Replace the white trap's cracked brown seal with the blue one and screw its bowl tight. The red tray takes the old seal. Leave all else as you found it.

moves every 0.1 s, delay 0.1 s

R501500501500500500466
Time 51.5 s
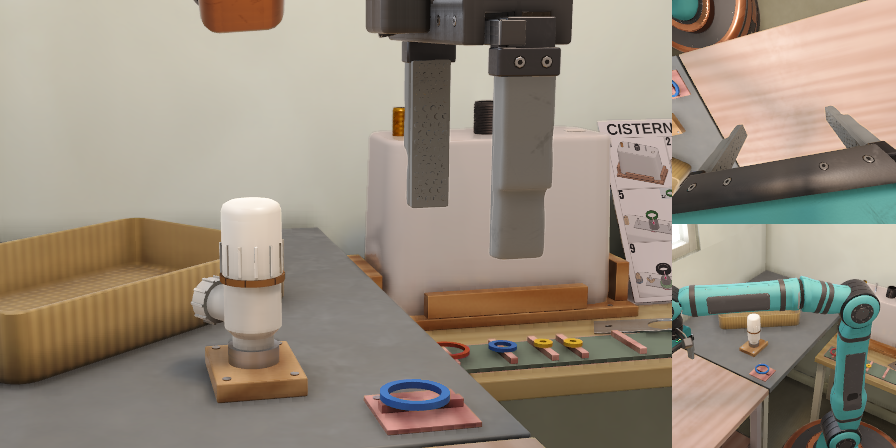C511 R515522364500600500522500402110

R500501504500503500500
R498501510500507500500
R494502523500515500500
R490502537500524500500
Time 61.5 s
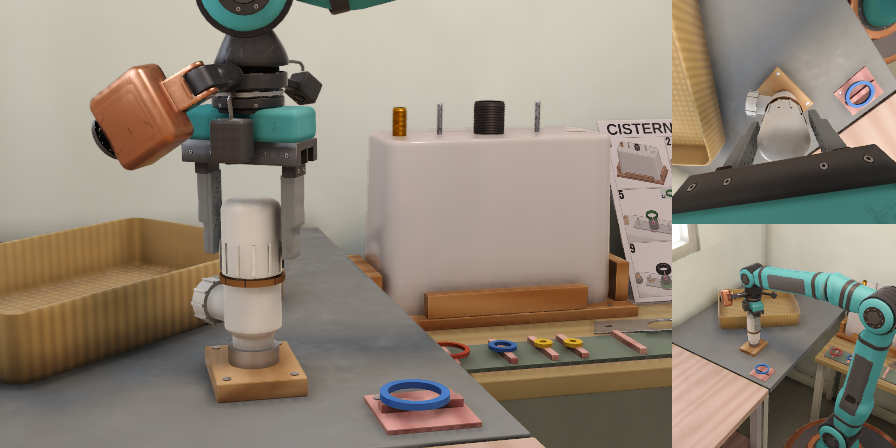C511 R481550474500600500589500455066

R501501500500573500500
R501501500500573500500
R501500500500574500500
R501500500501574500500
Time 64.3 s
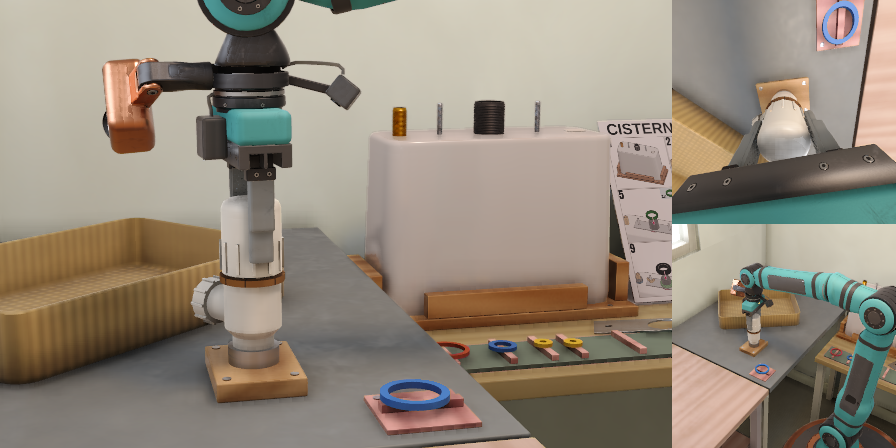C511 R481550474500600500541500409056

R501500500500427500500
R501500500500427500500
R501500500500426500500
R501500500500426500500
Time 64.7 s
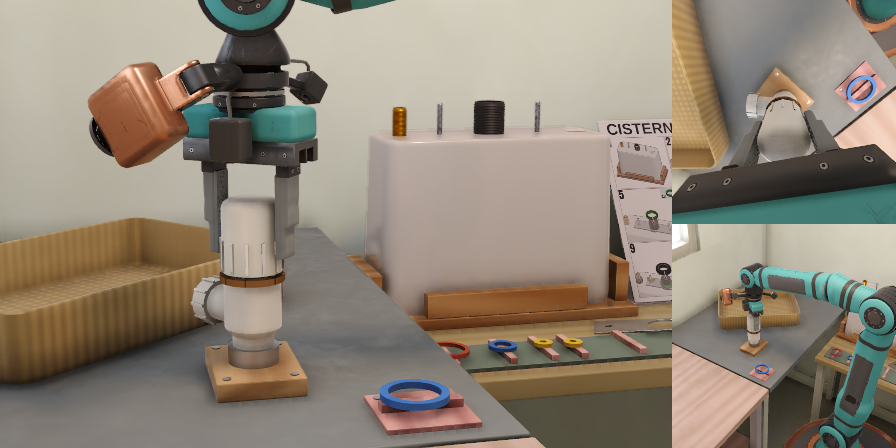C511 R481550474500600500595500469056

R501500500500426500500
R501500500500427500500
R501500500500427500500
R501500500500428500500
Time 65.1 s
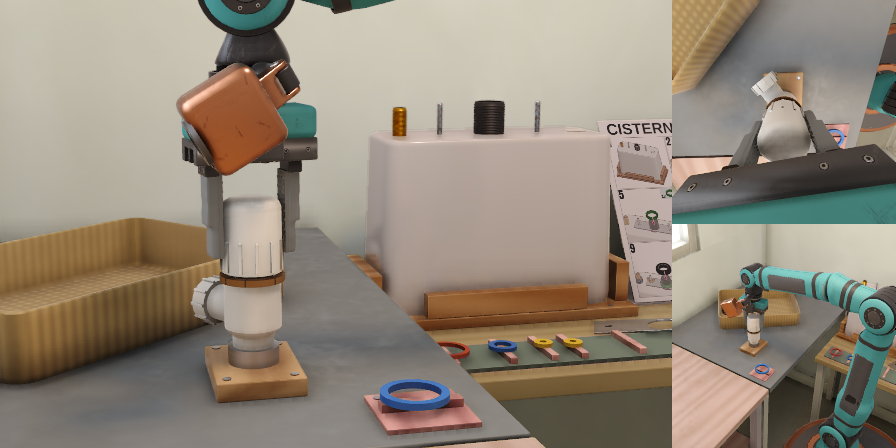C511 R481550474500600500587500549056

R501500500500434500500
R502500500500444500500
R502500500500463500500
R502500500500480500500
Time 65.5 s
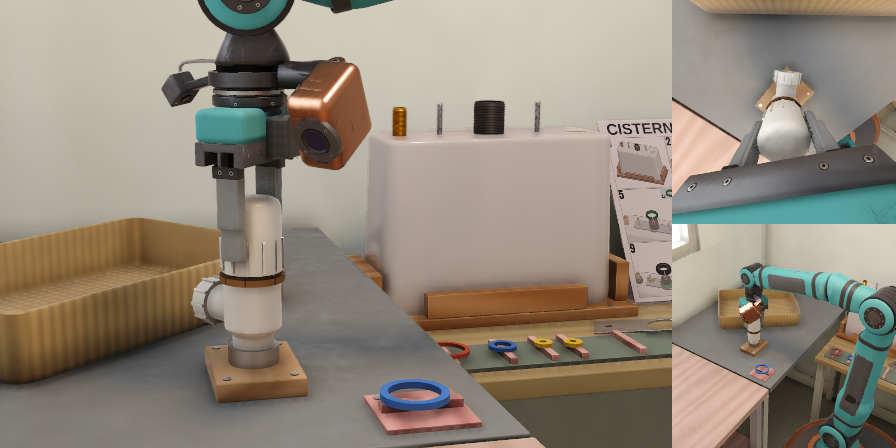C511 R481550474500600500533500594056

hold
hold
hold
hold
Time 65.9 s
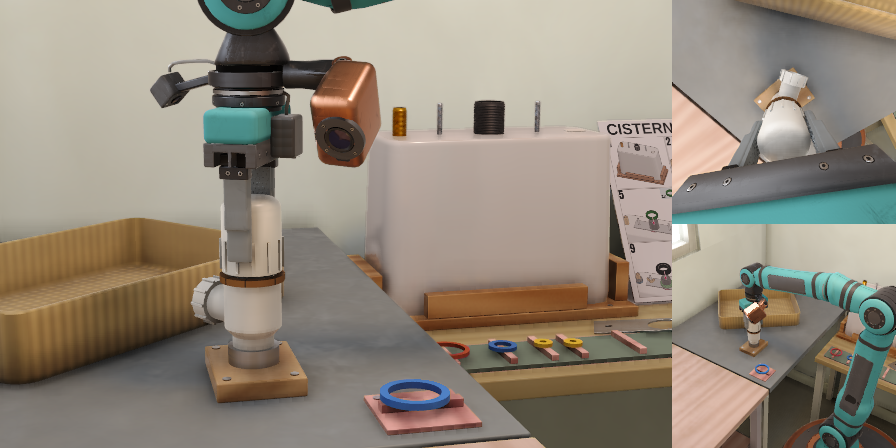C511 R481550474500600500522500598056

R501500500
hold
hold
hold
R501500500500500500500
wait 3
R501500500500516500510
R502500500500533500500
R502500500500551500500
R501501500500563500500
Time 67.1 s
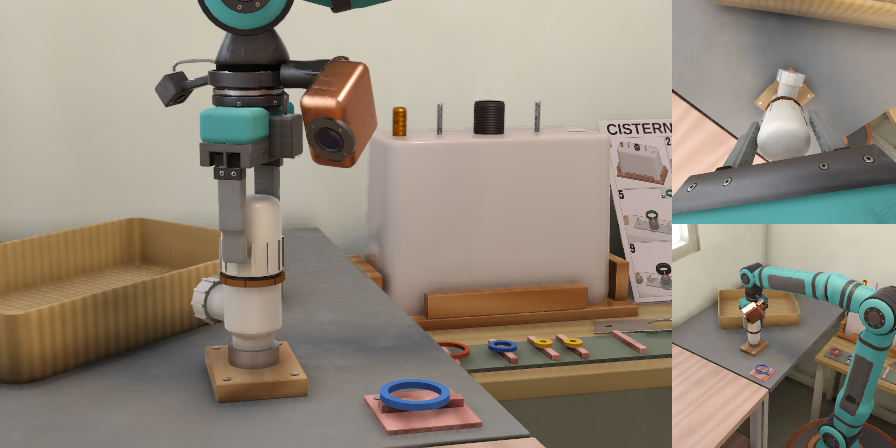C511 R481550474500600500535500594066

R501501500500569500500
R501501500500572500500
R501500500500573500500
R501500500500574501500
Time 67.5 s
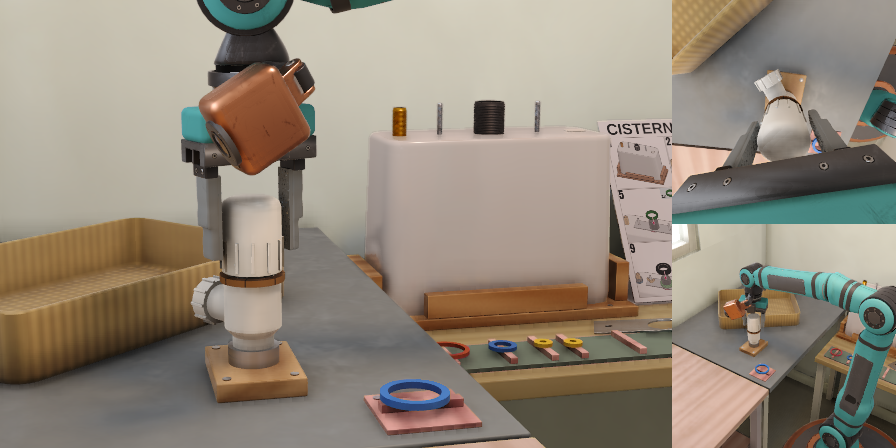C511 R481550474500600500589500546066

R501500500500574501500
R501501500500573501500
R501501500500573500500
R501501500500573500500
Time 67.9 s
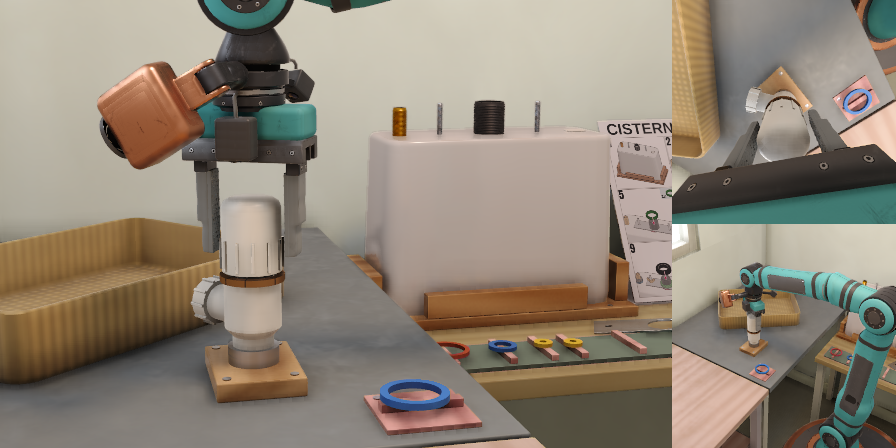C511 R481550474500600500594500465066

R501500500500574500500
R501500500500574501500
R501500500501573500500
R501501500501573500500
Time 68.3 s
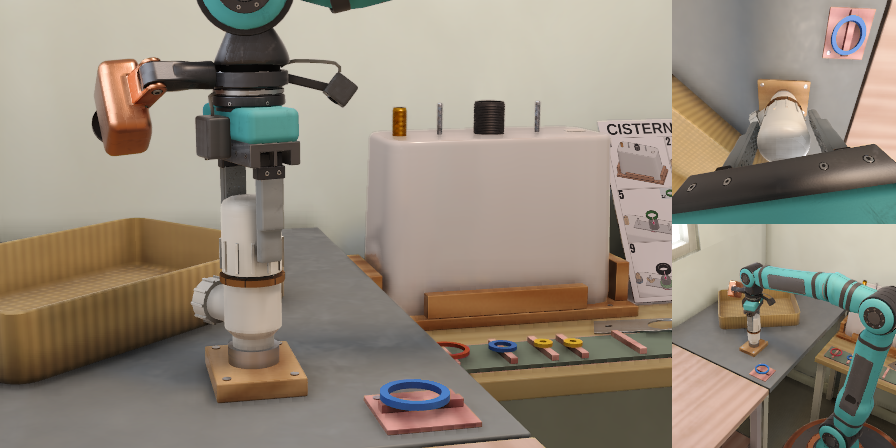C511 R481550474500600500537499407066

R501501500501573500500
R501501500500573500500
R501500500500573500500
R501500500500574500500
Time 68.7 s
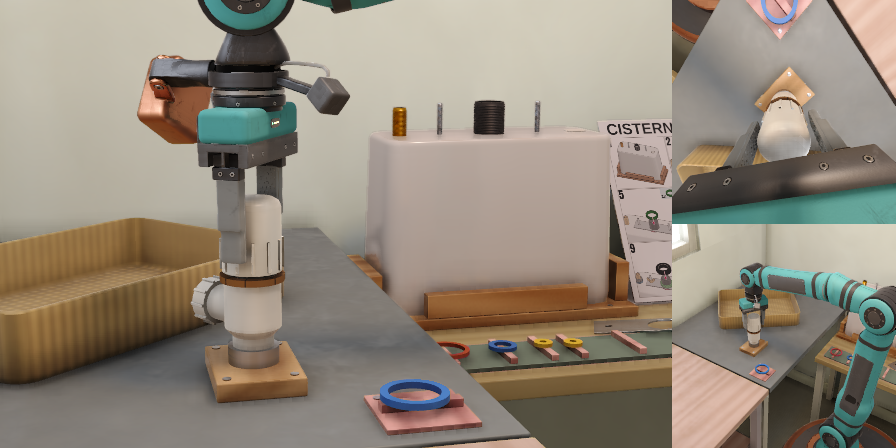C511 R481550474500600500457500410066

R501500500500574500500
R501500500500572500500
R501501500500566500500
R500501500500556499500
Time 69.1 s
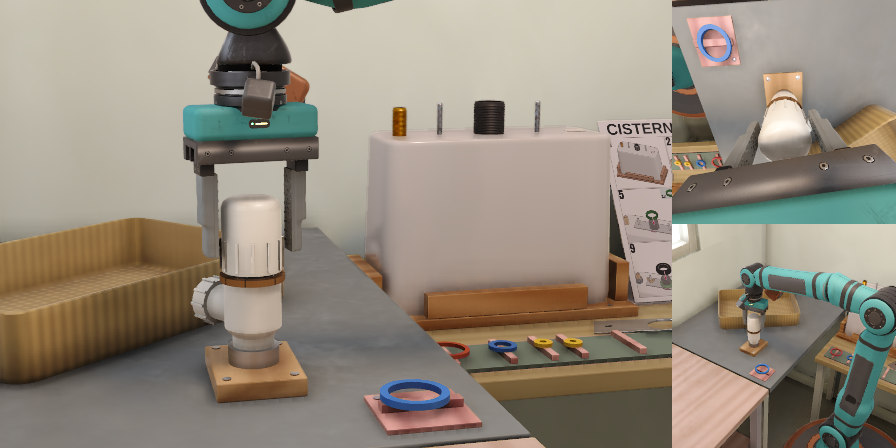C511 R481550474500600500404500471066

R500501500500537499500
R500500500500517499486
R501500500500491500500
R501500500500470500500
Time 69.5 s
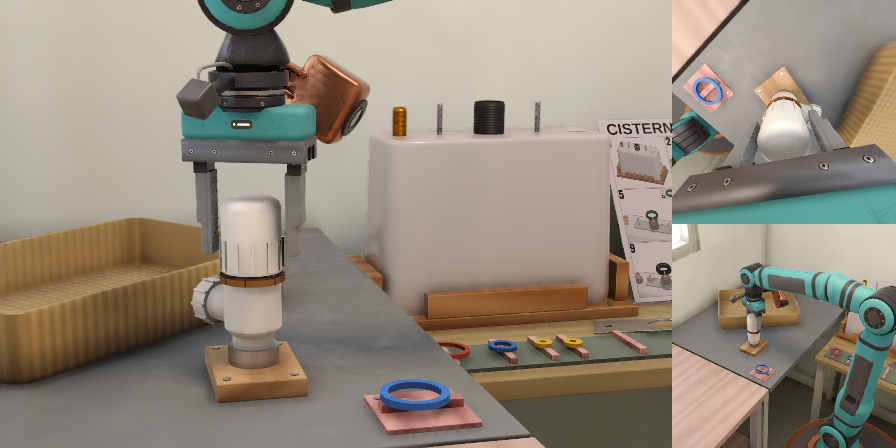C511 R481550474500600500402500521063

R501500500500450500500
R501500500500438500500
R501500500500430500500
R501500500500428500500
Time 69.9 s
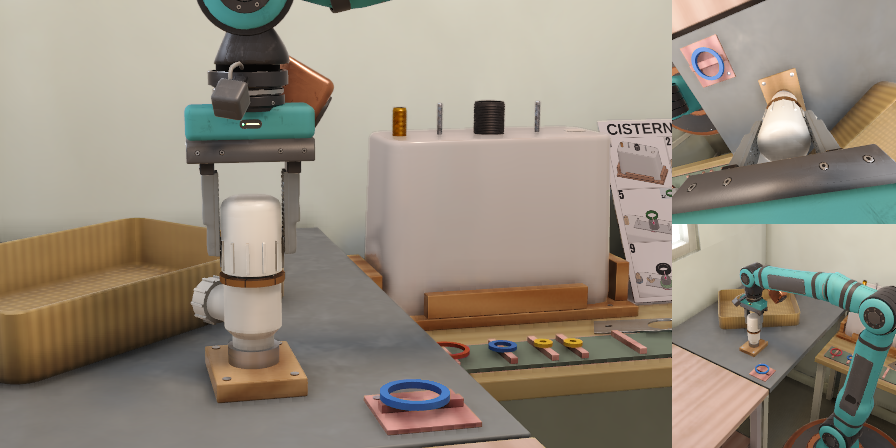C511 R481550474500600500403500476056

R501500500500427500500
R501500500500427500500
R501500500500426500500
R501500500500426500500
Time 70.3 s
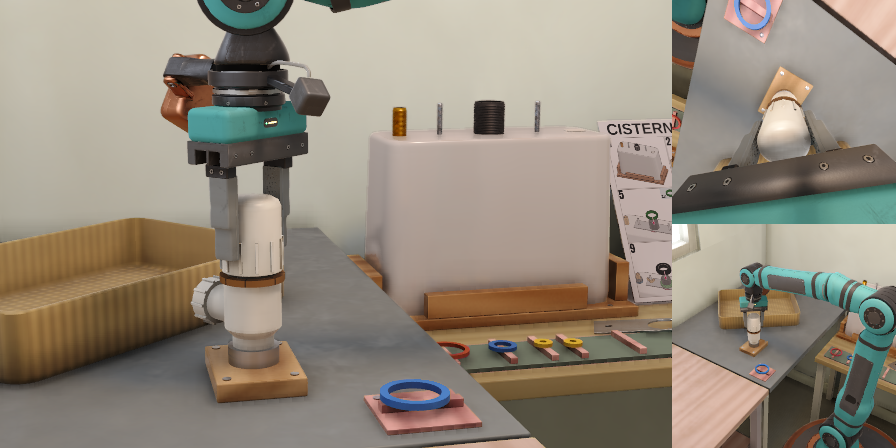C511 R481550474500600500451500413056

R501500500500427500500
R501500500500427500500
R501500500500427500500
R501500500500426500500
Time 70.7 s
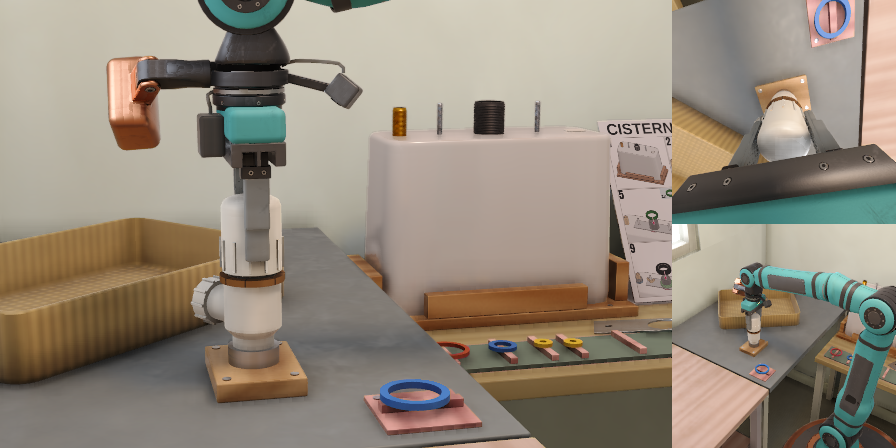C511 R481550474500600500531500405056

R501500500500426500500
R501500500500426500500
R501500500500427500500
R501500500500427500500
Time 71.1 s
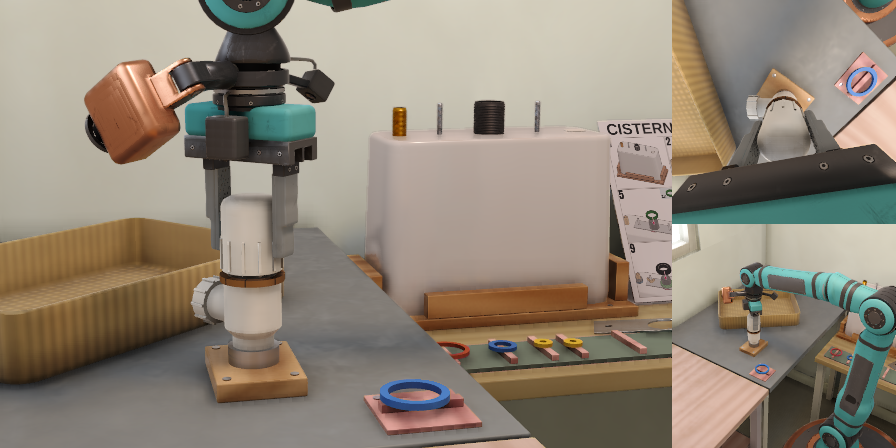C511 R481550474500600500591500460056

R501500500500427500500
R501500500500427500500
R501500500500427500500
R501500500500428500500
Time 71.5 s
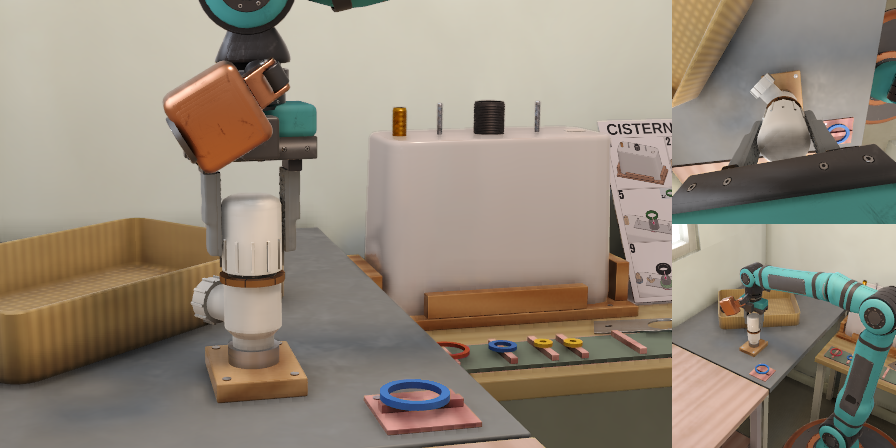C511 R481550474500600500592500540056

R502500500500434500500
R502500500500444500500
R502500500500462500500
hold
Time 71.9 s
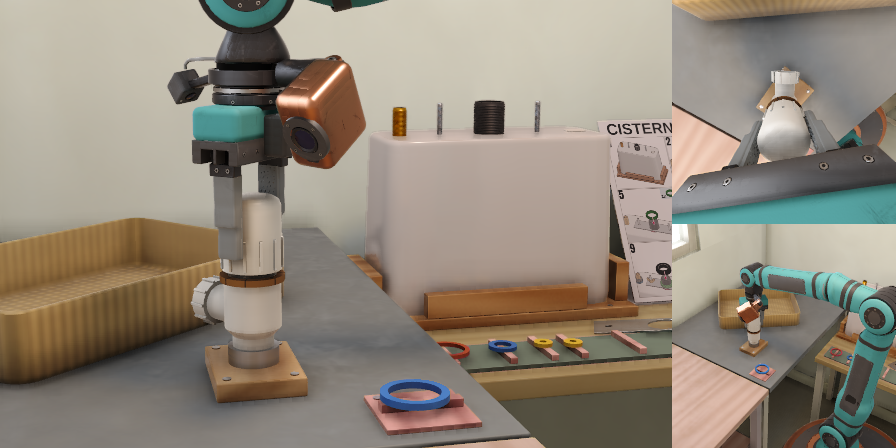C511 R481550474500600500539500592056

hold
hold
hold
hold
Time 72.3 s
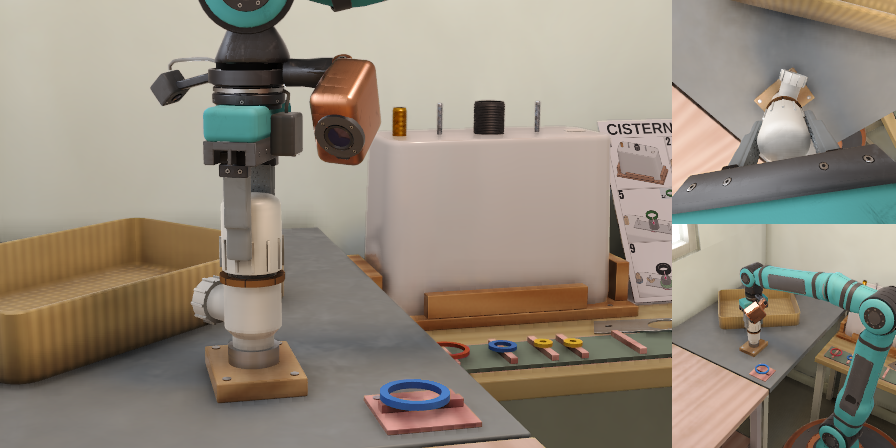C511 R481549474500600500522500597056

R501500500
hold
hold
hold
R501500500500500500500
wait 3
R501500500500516500510
R502500500500532500500
R502500500500551500500
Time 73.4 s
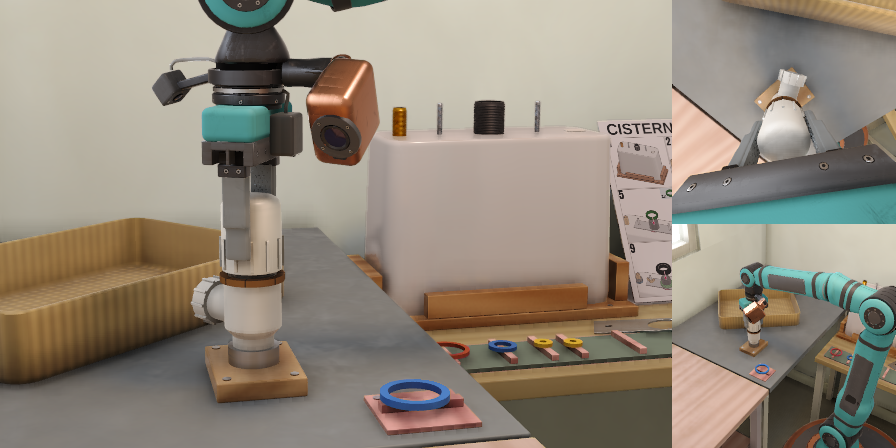C511 R481549474500600500530500595065

R502501500500562500500
R501501500500570500500
R501501500500572500500
R501500500500573500500
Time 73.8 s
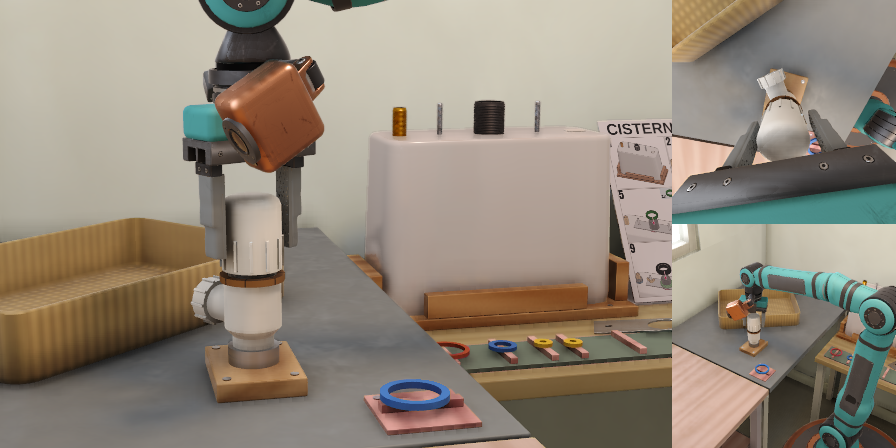C511 R481549474500600500584500555066

R501500500500573500500
R501500500500574501500
R501501500500574501500
R501501500500573501500
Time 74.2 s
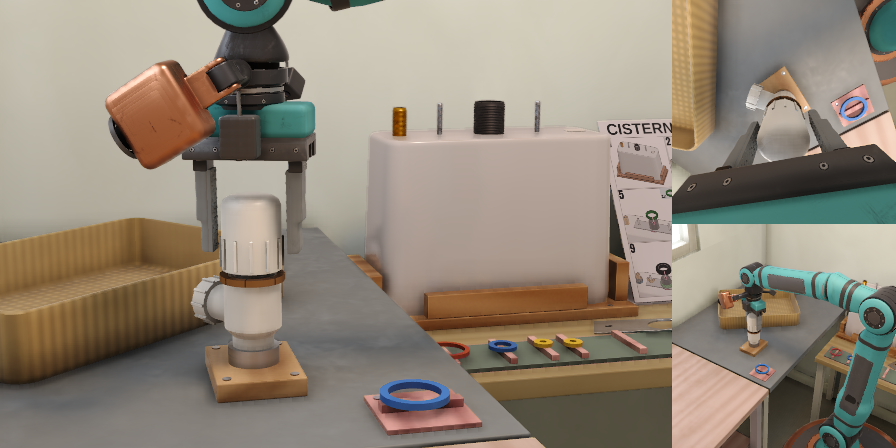C511 R481549474501600500597500475066

R501501500500573500500
R501500500500573500500
R501500500500573500500
R501500500501573500500
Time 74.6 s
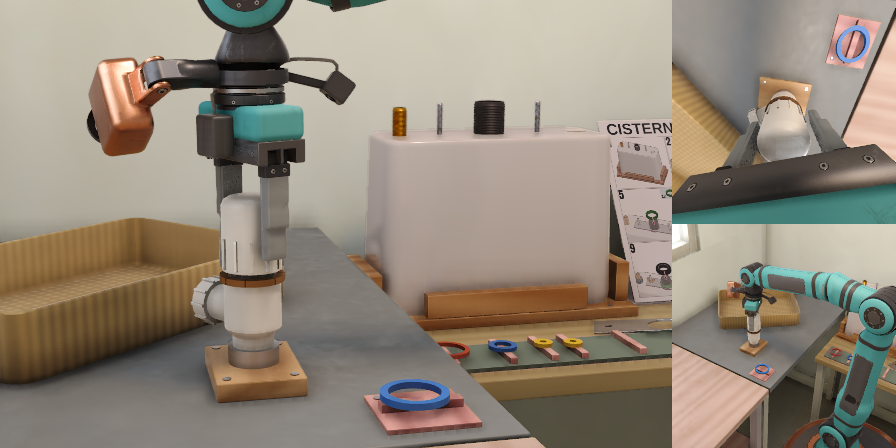C511 R481549474501600500547499412066

R501501500501573500500
R501501500501573500500
R501501500500574500500
R501500500500574500500
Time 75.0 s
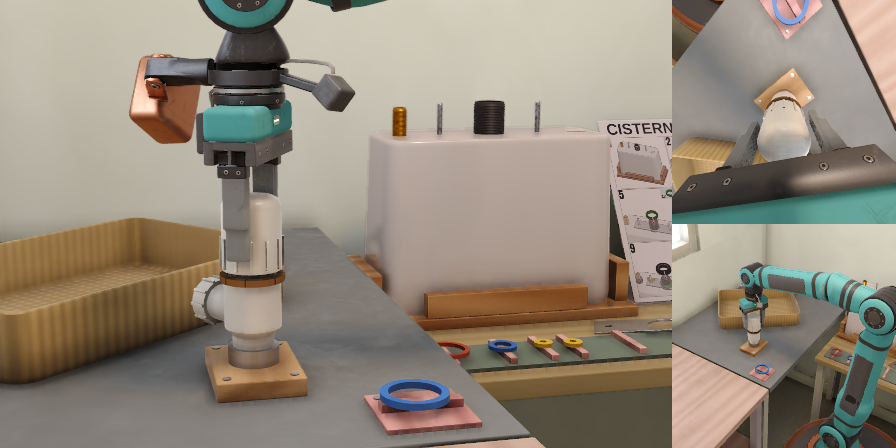C511 R481550474500600500467500406066

R500500500500574500500
R500500500501573500500
R501501500501573500500
R501501500500573500500
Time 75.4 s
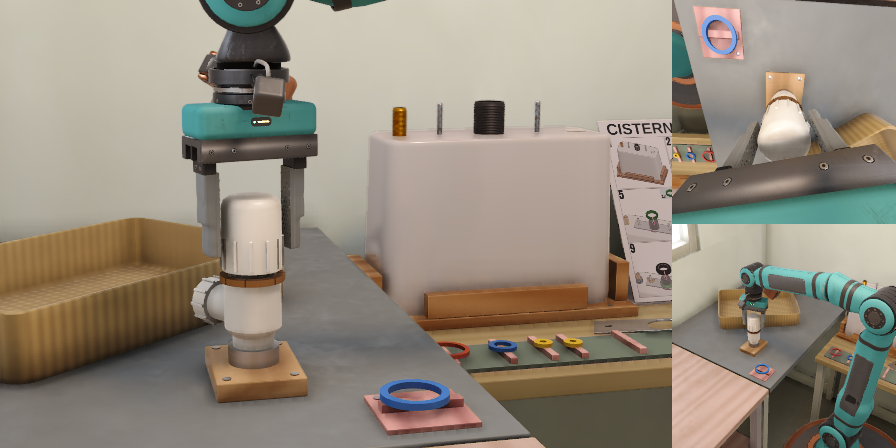C511 R481549474500600500408500461066

R501501500500572500500
R501500500500566500500
R501500500500556499500
R501500500500537500500
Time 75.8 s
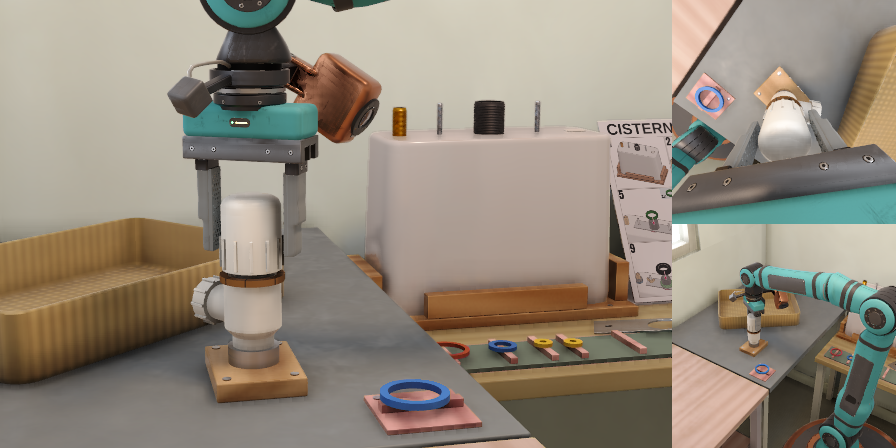C511 R481549474500600500408500538066

R501501501500517500486
R501501501500491500500
R501501500499470499500
R501501500500450500500
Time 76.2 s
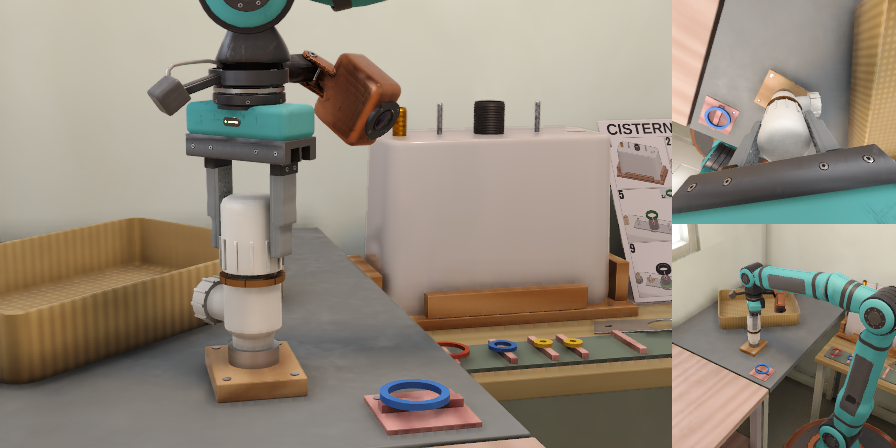C511 R481549474500600500415500553056

R501500500500438500500
R501500500500430500500
R501500500500428500500
R501500500500427500500
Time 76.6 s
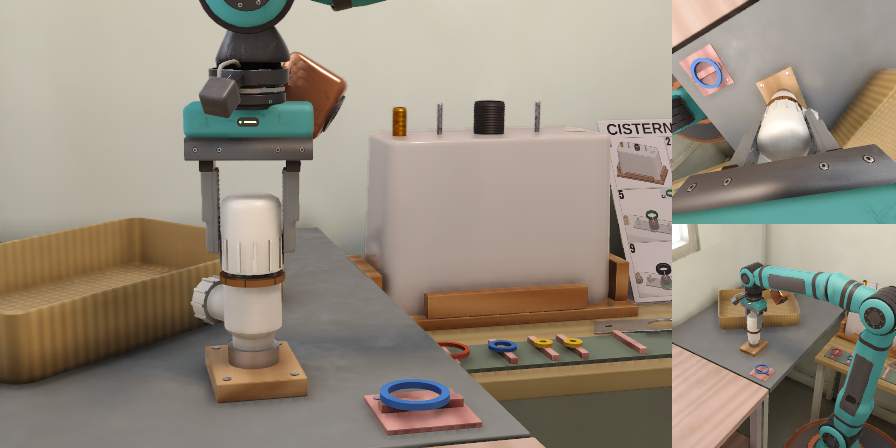C511 R481549474500600500401500487056

R501500500500427500500
R501500500500427500500
R501500500500427500500
R501500500500426500500
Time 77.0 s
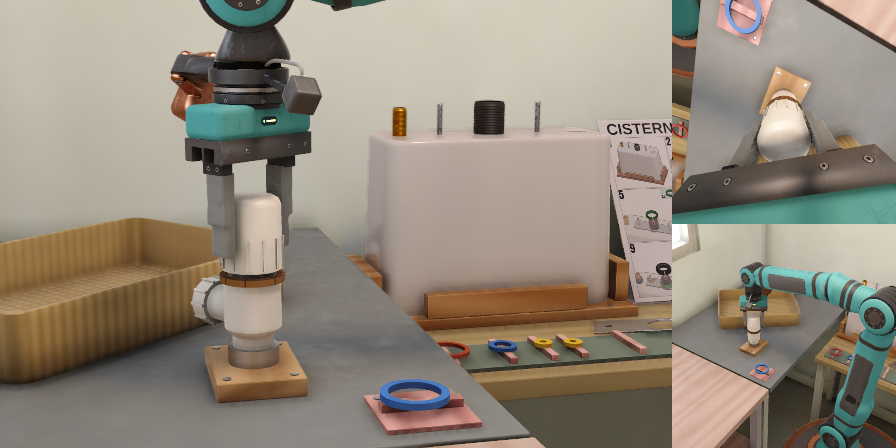C511 R481549474500600500442500418056

R501500500500426500500
R501500500500426500500
R501500500500427500500
R501500500500427500500
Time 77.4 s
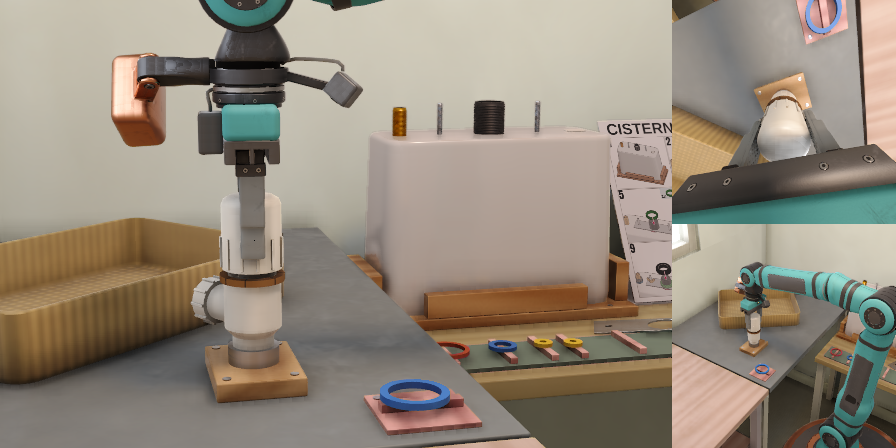C511 R481549474500600500522500402056

R501500500500427500500
R501500500500427500500
R501500500500427500500
R501500500500426500500
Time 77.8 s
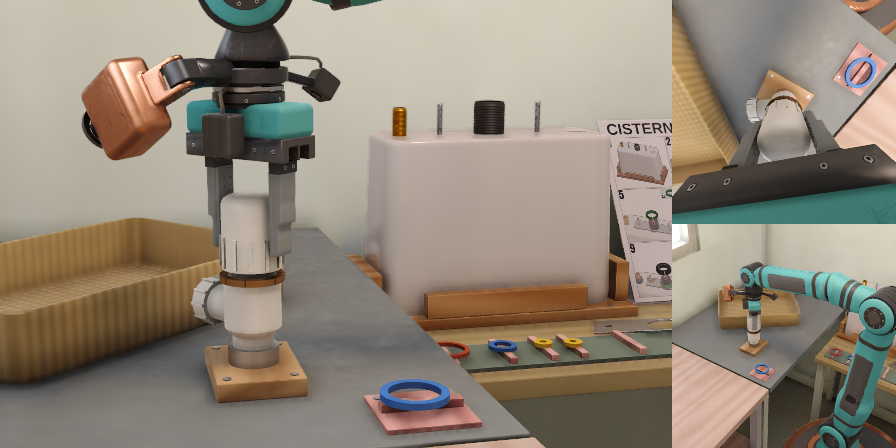C511 R481549474500600500586500450056

R501500500500426500500
R501500500500426500500
R501499500500427500500
R501499500500427500500
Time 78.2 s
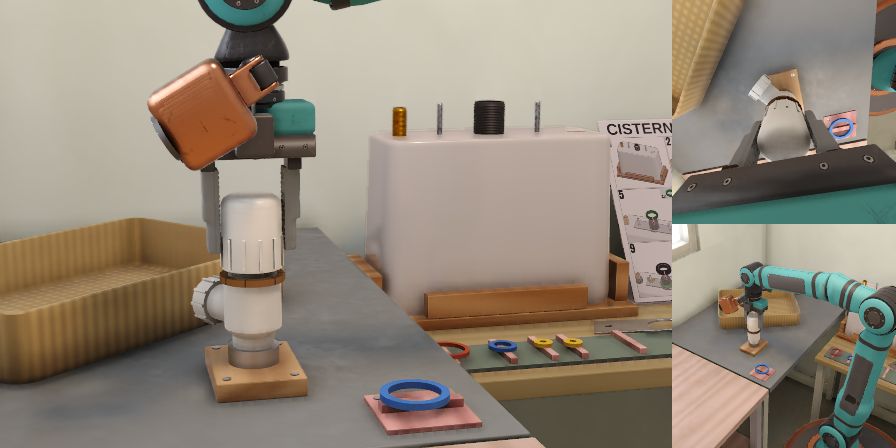C511 R481549474500600500595500530056

R501498500500428500500
R501498500500434500500
R501498500500444500500
R501499500500463500500
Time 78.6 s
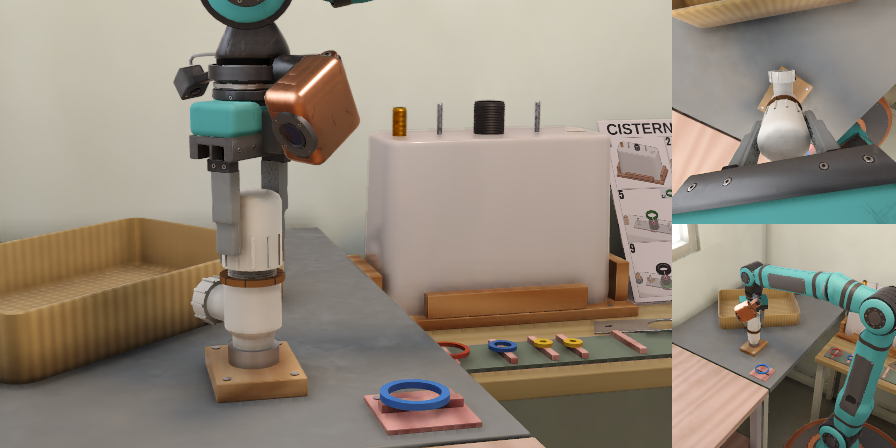C511 R481548474500600500546500589056

R501500500500480500500
hold
hold
hold
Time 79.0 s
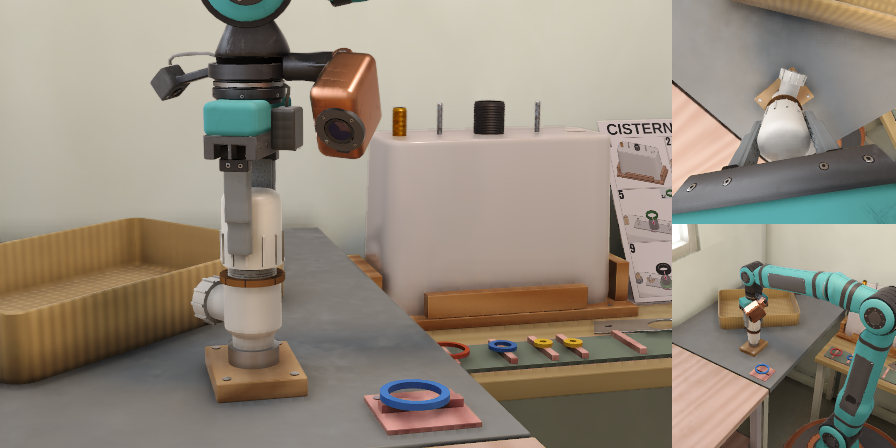C511 R481548474500600500522500597056

hold
R501494500
R501485500
R501469500500501500500
R502455501
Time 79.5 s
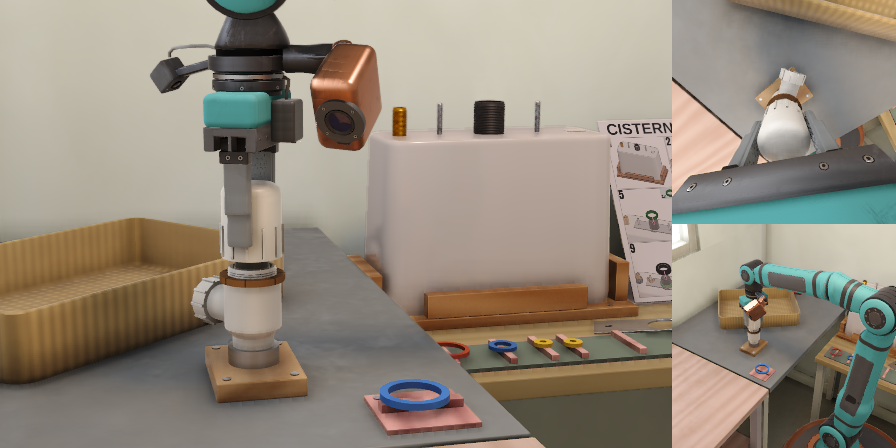C511 R481546474500600500522500597056

R505446502500501500500
R511447503500501500500
R521465506500502500500
R530487508
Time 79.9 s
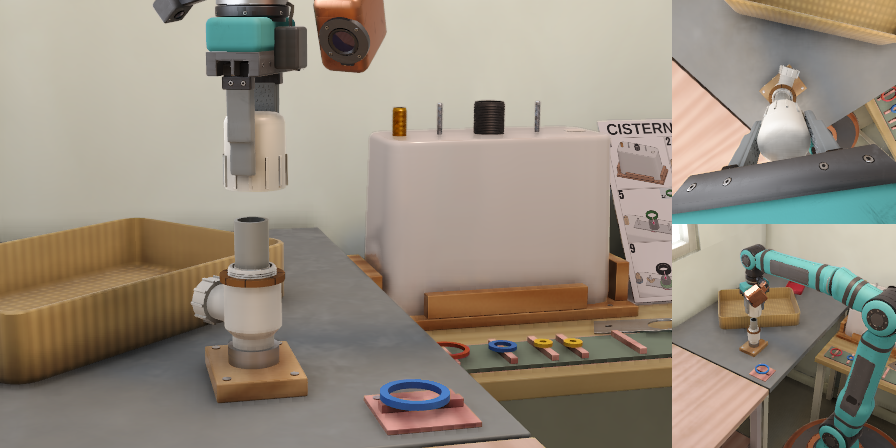C511 R483529474500600500523500597056

R539515511
R545535513500501500500
R548550514
R547556514500502500500
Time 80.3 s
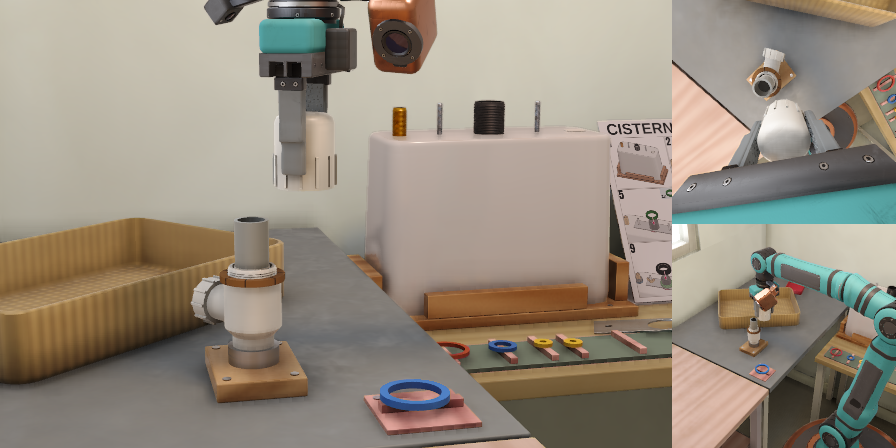C511 R495533478500600500525500597056

R544561512
R539564511
R532567509500501500500
R525566507500501500500
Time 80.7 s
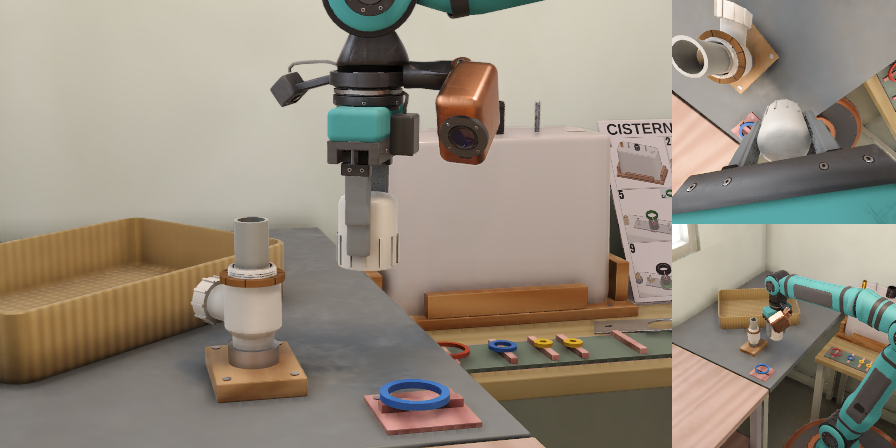C511 R509553482500600500526500596056

R516558505500502500500
R508547502
R503533501
R501522500
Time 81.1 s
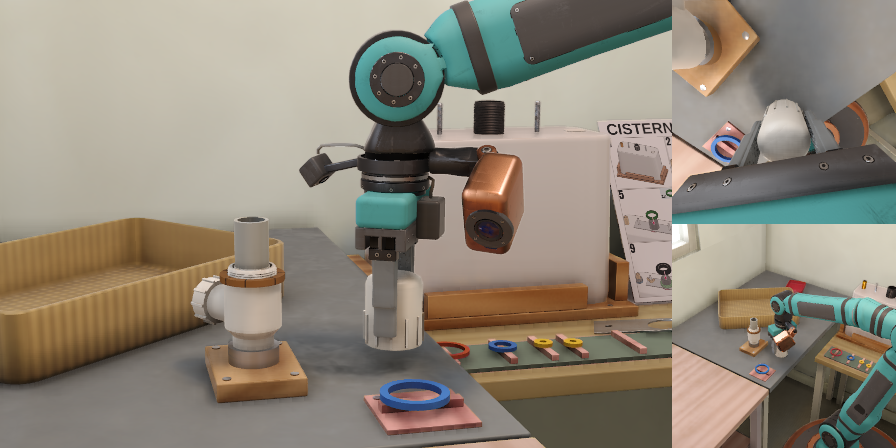C511 R514571483500600500528500596056

R501513500
hold
hold
hold
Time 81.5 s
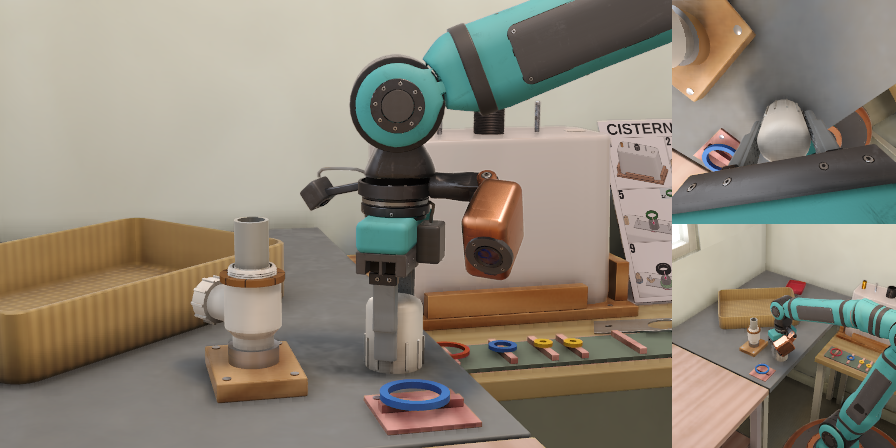C511 R514576483500600500528500596056

hold
R500500500500500500514
R500499500
R500495500500502500500
R501488500500504500504
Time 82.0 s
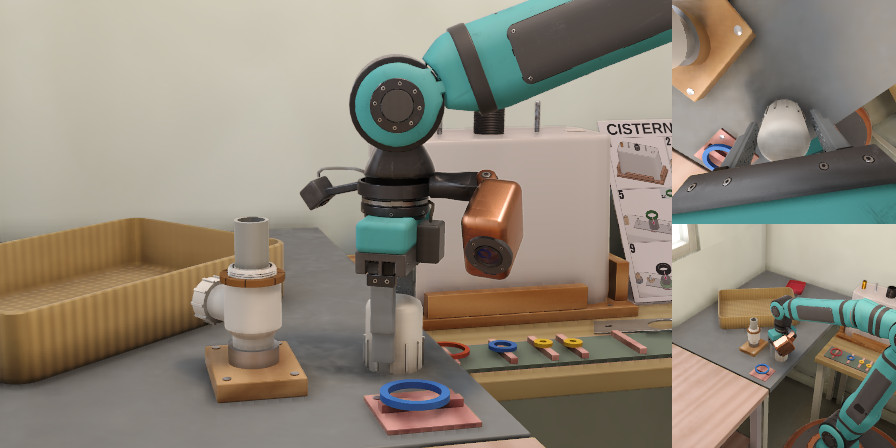C511 R514575483500600500528500596070

R501474500500507500500
R500459500500511500500
R496446499500513500500
R489437497500515500500
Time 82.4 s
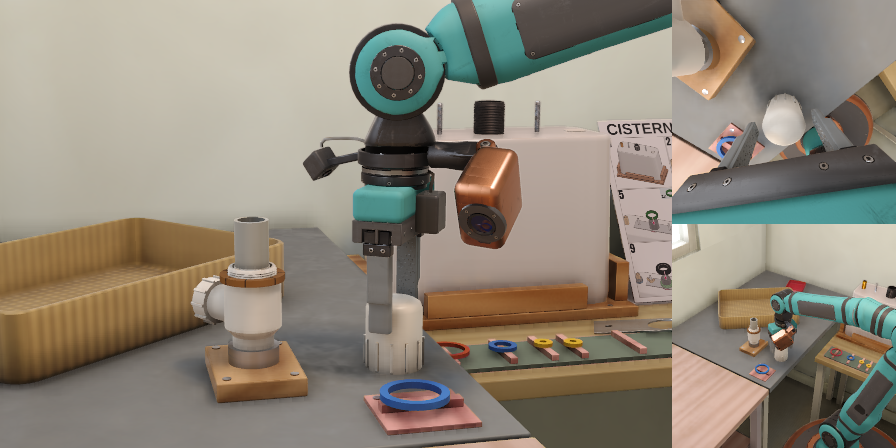C511 R514566483500600500536500593074

R478437494500515500500
R466440490500516500500
R455448487500515500500
R447455484500515500500
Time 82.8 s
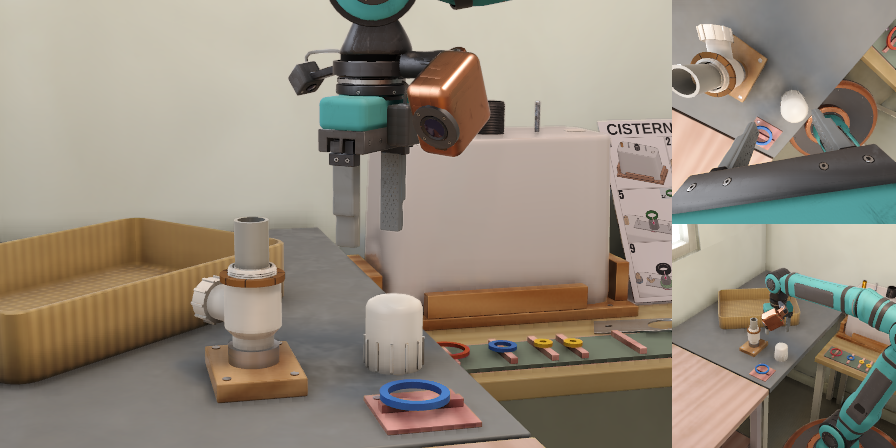C511 R506546481500600500552500585074

R443467483500515500500
R443480483500516500500
R452501486500516500500
R465522490500515500500
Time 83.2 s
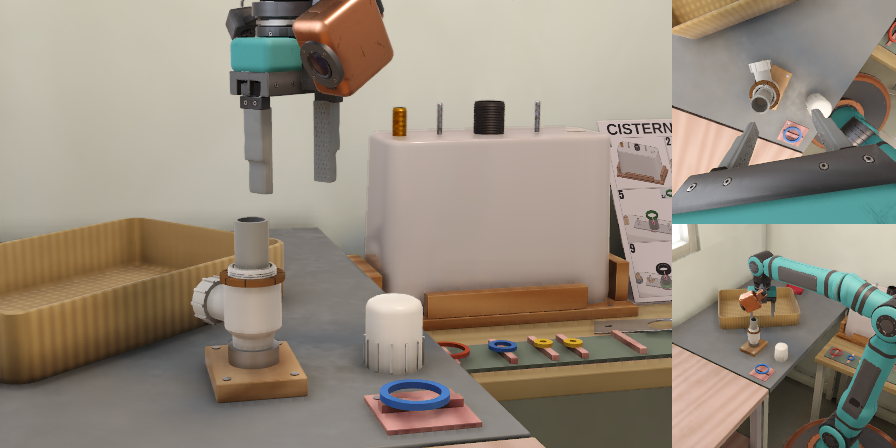C511 R488535476500600500566500575074

R480541494500513500500
R491551497500510501500
R497547499
R500537500500503501500
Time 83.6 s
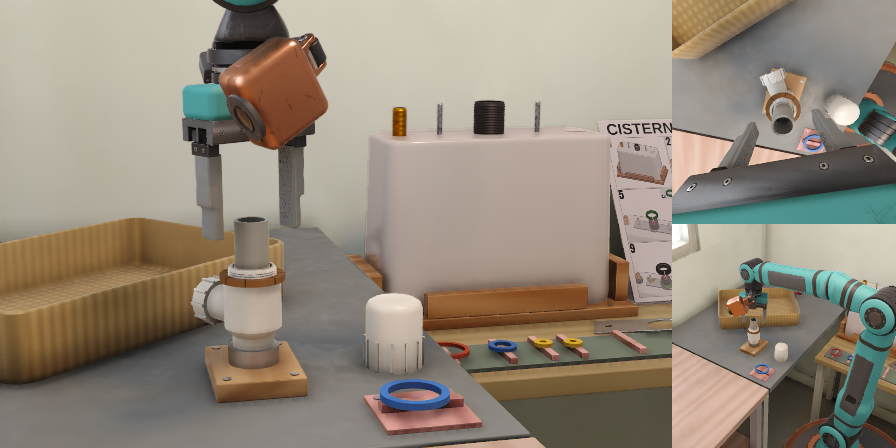C511 R481547474500600500576499565074

R501525500
R501517500
hold
R501505500
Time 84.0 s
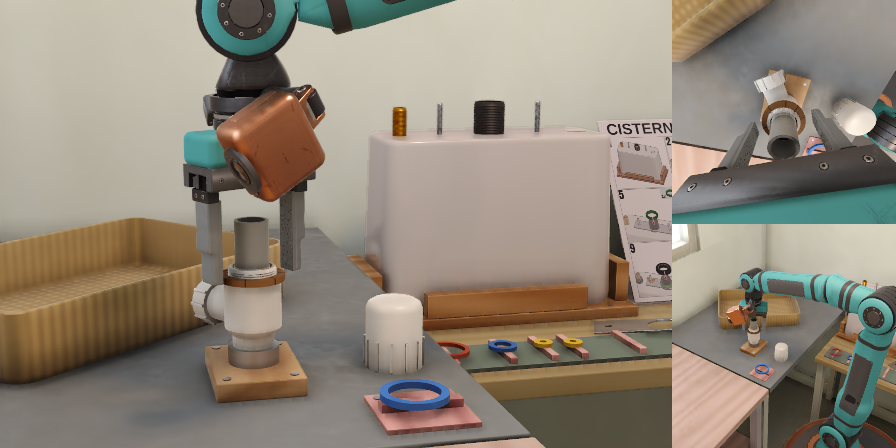C511 R481556474500600500577500563074

hold
R501501500499500500473
hold
hold
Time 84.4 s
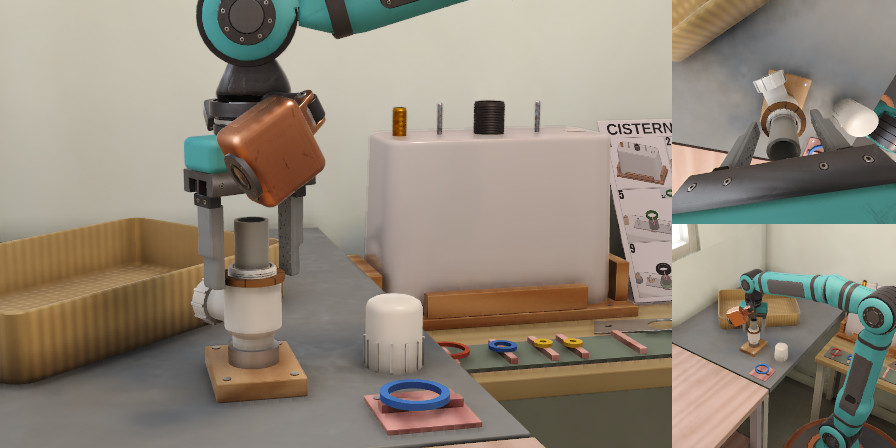C511 R481556474500600500577500564060

R501500500500500500500
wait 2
R501496500500501500500
R501491500500503500500
R501485500500507500500
R501479500500510500500
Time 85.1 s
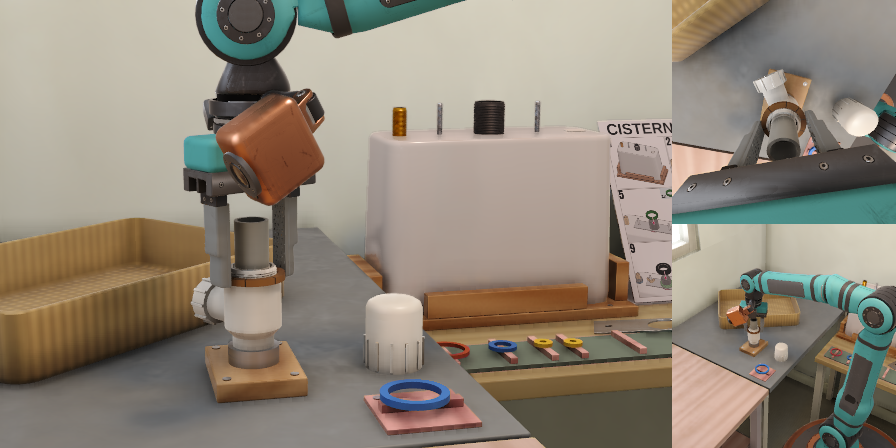C511 R481556474500600500578500563057

R501471500500513500500
R500463501500514500500
R499460505500514500500
R496460511500514500500
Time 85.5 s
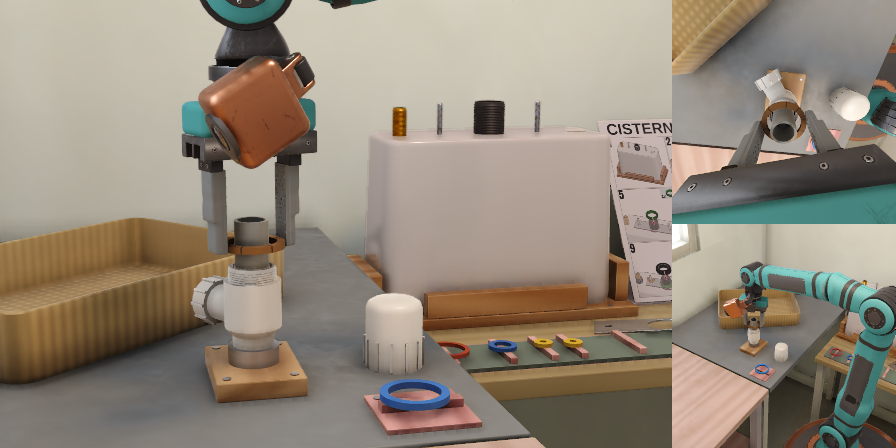C511 R481547474500600500585500552057

R489469526500514500500
R482480541501514500500
R476494554501514500500
R474503561501515500500
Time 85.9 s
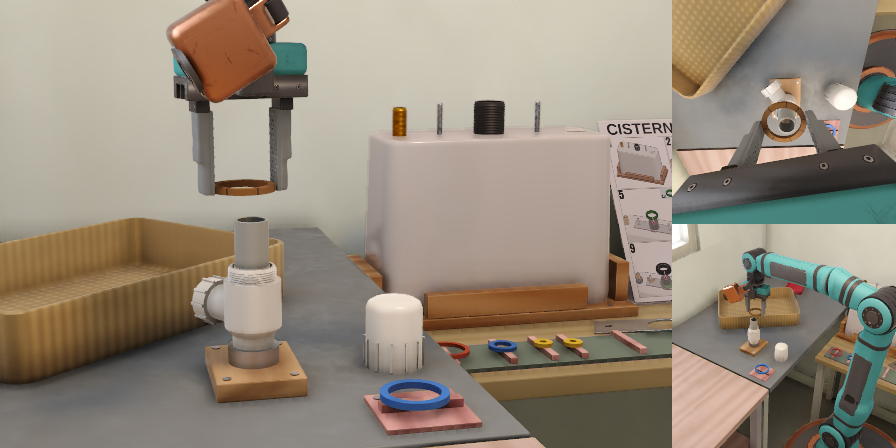C511 R478536480500600499592500538057

R473509564501515501500
R472512565501515501500
R472514566501514500500
R472514566501514500500
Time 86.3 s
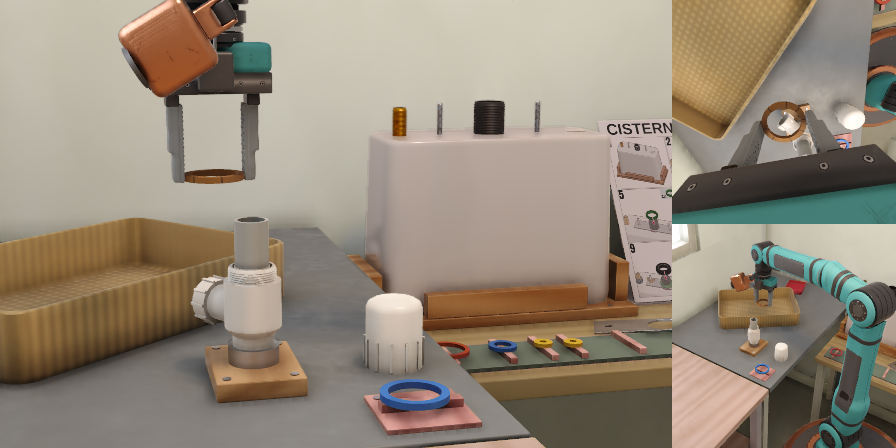C511 R469537500500600500598500522057

R472515566501514500500
R472514565501514501500
R472515565501514501500
R472514565500514500500
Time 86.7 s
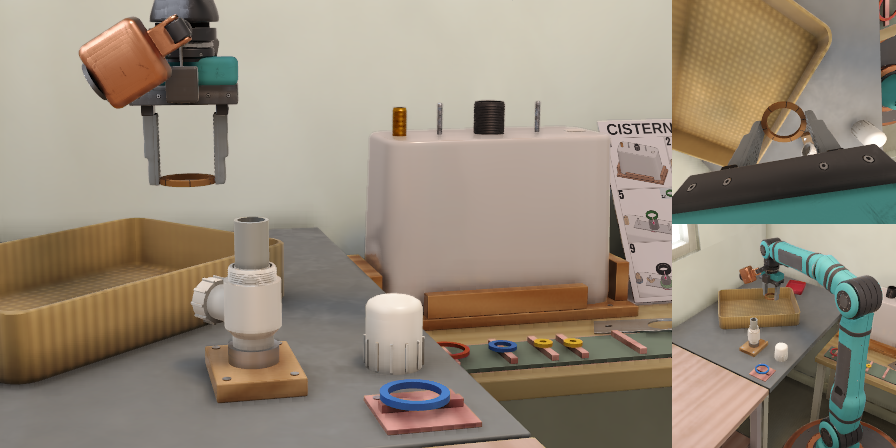C511 R459542521500600500600500506057

R472515565500515500500
R472514565501515500500
R472514564501514500500
R471514564501514501500
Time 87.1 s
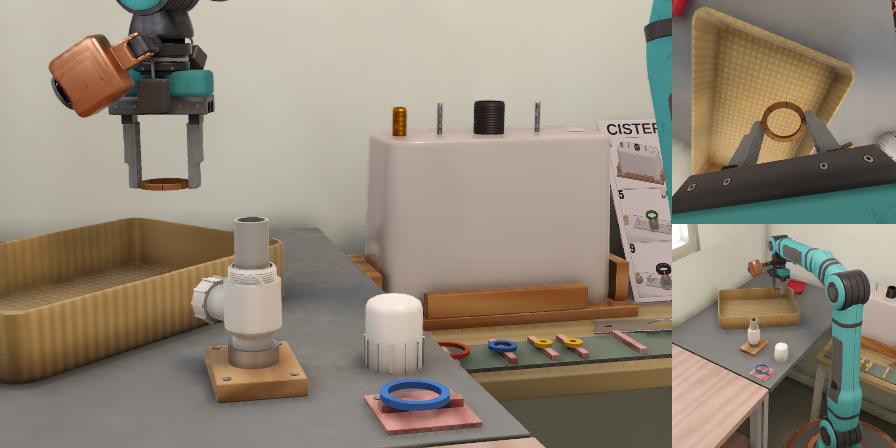C511 R450546542501600499599499489057

R471514564501514501500
R472514564501514501500
R472514564501514500500
R472514564501514500500
